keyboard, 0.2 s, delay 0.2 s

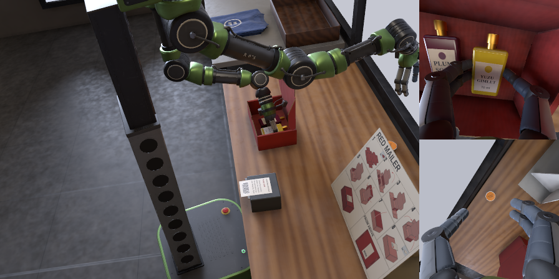R 568 914 1179, 12 99 -11, -69 0 -72, 73, tips 0 -46 145, 12 45 147, -12 45 147. L 104 1199 1346, 14 99 2, 16 0 -99, 51, tips 0 32 145, 12 -35 147, -12 -36 146. Base. Camera 1235, -10 67 74, 99 15 0

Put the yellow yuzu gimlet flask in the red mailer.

L> f1 x14
